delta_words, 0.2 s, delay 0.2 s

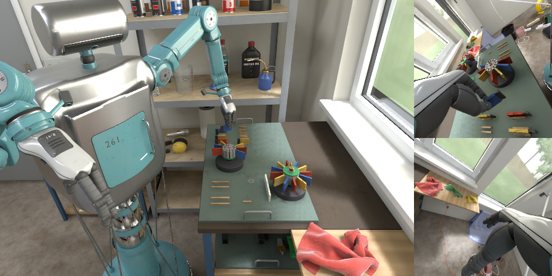R -225 323 339, 0 100 0, 81 0 -58, 96, tips 15 -12 123, 21 106 124, 4 106 125. L 66 609 1108, 1 100 0, -43 0 90, 0, tips 15 -38 124, 17 -54 126, 6 -45 63. Base. Camera 1541, -3 52 85, 100 6 0

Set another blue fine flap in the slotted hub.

R right 0 L right 17 up 15 near 66 tipnear 1 ccw 23 tipright 1t501490497i501511496m500500499 B500500500
